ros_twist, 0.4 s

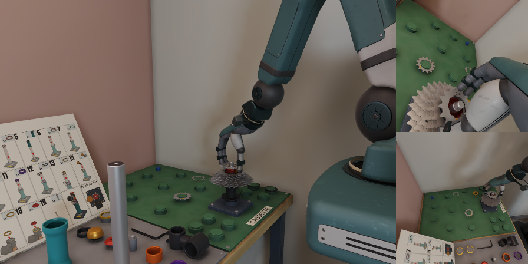R 448 -126 132, 2 1 -100, 93 -37 2, 59, tips 16 7 125, 21 81 125, 5 81 126. Base. Camera 4 632 405, 58 -79 -20, -81 -59 -1

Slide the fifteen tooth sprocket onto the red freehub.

twist: {linear: {x: 0.000, y: 0.000, z: -0.008}, angular: {x: -0.01, y: 0.01, z: 0.01}}
gripper: {position: 0.044}
thumb: {thumb_x: 0.000, thumb_y: 0.000, thumb_z: 0.000}
index: {index_x: 0.000, index_y: 0.000, index_z: 0.000}
middle: {middle_x: 0.000, middle_y: 0.000, middle_z: 0.000}
cmd_vel: {linear: {x: 0.000, y: 0.000}, angular: {z: 0.000}}
